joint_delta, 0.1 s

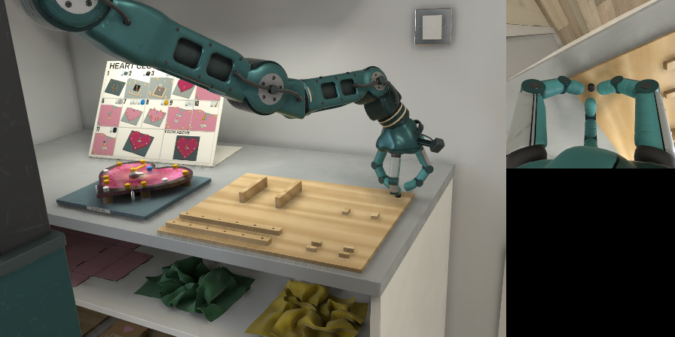R joints 22 54 36 -21 -55 -145, 641 -262 881, 0 0 -100, -64 77 1, 23, tips 0 -20 137, 17 10 137, -17 10 136. Torso joints 690. Base. Camera -411 -641 1314, 77 55 -32, 56 -82 -7

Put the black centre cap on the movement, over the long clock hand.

R499506463485526525499t500500499i500500500m500500500 B500500500
